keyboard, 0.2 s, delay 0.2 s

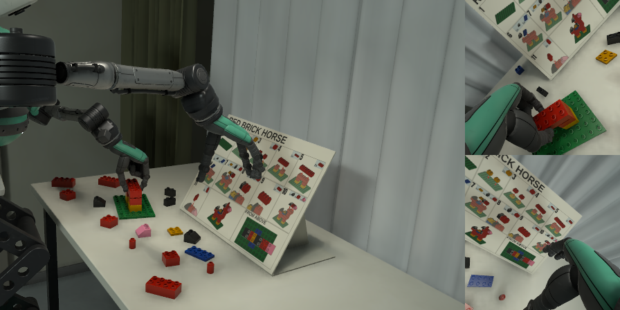R 8 317 982, 0 100 0, 87 0 49, 96, tips 15 -12 123, 21 106 124, 4 106 125, -13 107 122, -28 104 102. L -244 476 1305, 0 100 0, -95 0 -32, 15, tips 15 -25 124, 15 -65 125, 7 -45 63, -10 -43 56, -22 -41 51. Camera 537, 2 27 96, 100 -6 0

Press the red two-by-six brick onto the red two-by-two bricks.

R> index -1 0 0 middle 0 -8 0 ring 0 -4 1 L> x14
